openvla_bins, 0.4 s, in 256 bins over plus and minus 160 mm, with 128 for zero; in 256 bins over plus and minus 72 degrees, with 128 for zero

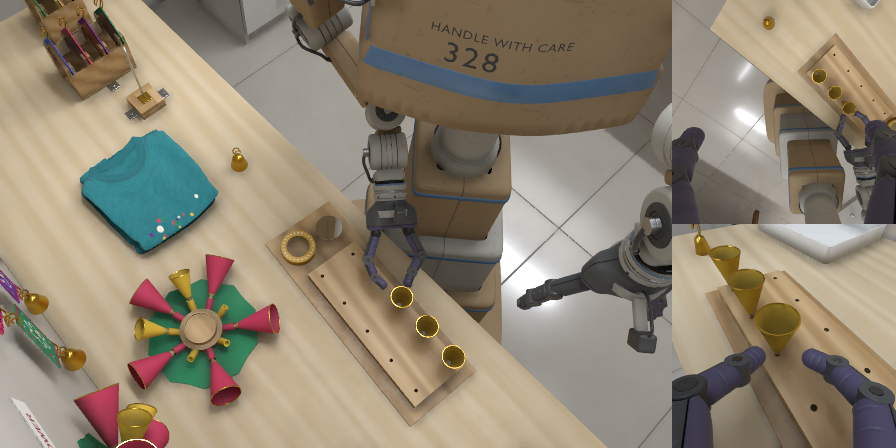R 108 103 1130, 7 100 7, -100 7 -6, 29, tips 0 -23 146, 0 22 146. L 303 100 740, -2 43 90, -100 -9 2, 126, tips 0 75 146, 0 -74 147. Base. Camera 1130, 2 -43 -90

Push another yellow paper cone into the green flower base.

132 133 129 127 129 128 59 128 128 128 128 128 128 128 128 128 128 128 128 255 128 128 128 128 128 128 128 128 128
